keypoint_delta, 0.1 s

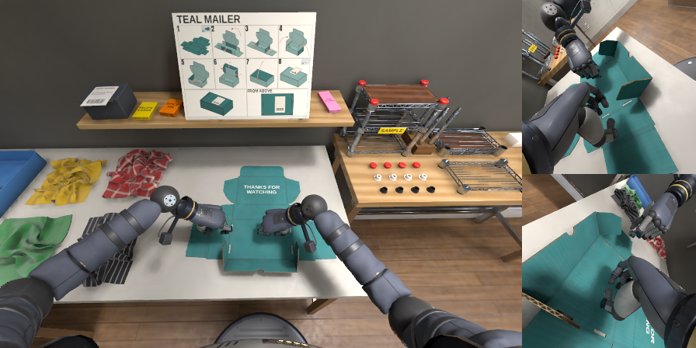R 39 705 307, -2 99 11, -100 -2 -1, 3, tips 18 34 105, 19 60 106, 6 43 71, -10 40 63, -21 39 57. L -148 668 294, 3 100 0, -100 3 -2, 13, tips 17 -27 107, 18 -67 107, 6 -43 72, -10 -40 62, -21 -39 56. Base. Head 0 50. Camera 735, 0 77 64, 100 0 0

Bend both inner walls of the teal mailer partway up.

R555480513501503485477500485t499491502i499509502m500500501r500500501l500500502 L446506505502501500518497500t499506501i499494500m500500502r500500501l500500502 B500500500 E499499
